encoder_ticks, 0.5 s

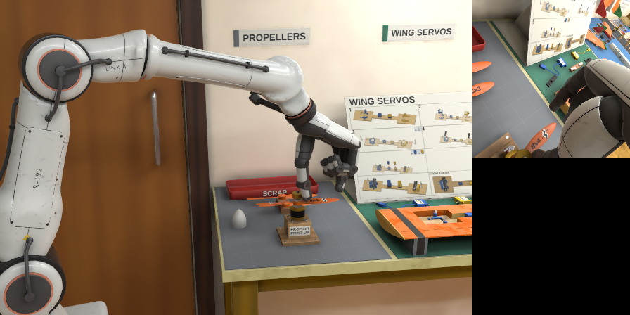R joints -9 9 95 -9 46 -17, 679 132 113, 0 -1 -100, 97 23 0, 46, tips 19 20 176, 21 113 178, 9 62 105, -14 57 93, -30 55 84. Torso joints 360. Camera 189 -828 517, 27 92 -29, 96 -29 -3
1940,2145,3127,1944,2573,1850,46,19,20,176,21,113,178,9,62,105,-14,57,93,-30,55,84,360

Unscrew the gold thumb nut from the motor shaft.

1901,2108,3173,1908,2559,1917,46,21,20,176,21,114,178,9,62,105,-14,57,94,-30,55,84,360
